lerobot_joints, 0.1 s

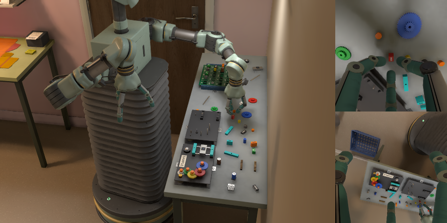R joints 170 77 -131 114 -135 164 53, 285 -445 321, 0 0 -100, 0 100 0, 142, tips 0 -82 147, 71 41 147, -71 41 147. L joints 84 10 -85 70 -133 112 33, 573 22 51, 0 0 -100, 99 17 0, 23, tips 0 20 147, 17 -10 147, -17 -10 146. Torso joints 343. Base. Camera 905 -1489 1164, -33 74 -59, 92 38 -4
{"right_j1.pos": 170.3, "right_j2.pos": 77.3, "right_j3.pos": -131.3, "right_j4.pos": 113.6, "right_j5.pos": -134.6, "right_j6.pos": 164.4, "right_j7.pos": 53.2, "right_grip.pos": 100, "right_thumb_x.pos": 0.0, "right_thumb_y.pos": -81.9, "right_thumb_z.pos": 146.7, "right_index_x.pos": 70.7, "right_index_y.pos": 40.8, "right_index_z.pos": 146.7, "right_middle_x.pos": -70.7, "right_middle_y.pos": 40.8, "right_middle_z.pos": 146.7, "left_j1.pos": 84.5, "left_j2.pos": 9.7, "left_j3.pos": -84.9, "left_j4.pos": 69.6, "left_j5.pos": -133.1, "left_j6.pos": 112.2, "left_j7.pos": 32.7, "left_grip.pos": 16, "left_thumb_x.pos": 0.0, "left_thumb_y.pos": 19.9, "left_thumb_z.pos": 146.9, "left_index_x.pos": 16.7, "left_index_y.pos": -9.5, "left_index_z.pos": 146.6, "left_middle_x.pos": -16.9, "left_middle_y.pos": -9.9, "left_middle_z.pos": 146.4, "t1.pos": 342.6, "forward.pos": 0.0, "left.pos": 0.0, "turn_left.pos": 0.0}

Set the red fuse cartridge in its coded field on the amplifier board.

{"right_j1.pos": 170.2, "right_j2.pos": 77.2, "right_j3.pos": -131.3, "right_j4.pos": 113.6, "right_j5.pos": -134.5, "right_j6.pos": 164.4, "right_j7.pos": 53.3, "right_grip.pos": 100, "right_thumb_x.pos": 0.0, "right_thumb_y.pos": -81.8, "right_thumb_z.pos": 146.7, "right_index_x.pos": 70.7, "right_index_y.pos": 40.8, "right_index_z.pos": 146.8, "right_middle_x.pos": -70.7, "right_middle_y.pos": 40.8, "right_middle_z.pos": 146.8, "left_j1.pos": 83.5, "left_j2.pos": 9.5, "left_j3.pos": -85.1, "left_j4.pos": 69.7, "left_j5.pos": -134.0, "left_j6.pos": 111.4, "left_j7.pos": 34.1, "left_grip.pos": 16, "left_thumb_x.pos": 0.0, "left_thumb_y.pos": 20.0, "left_thumb_z.pos": 146.9, "left_index_x.pos": 16.1, "left_index_y.pos": -9.4, "left_index_z.pos": 146.0, "left_middle_x.pos": -16.5, "left_middle_y.pos": -9.8, "left_middle_z.pos": 145.8, "t1.pos": 342.6, "forward.pos": 0.0, "left.pos": 0.0, "turn_left.pos": 0.0}
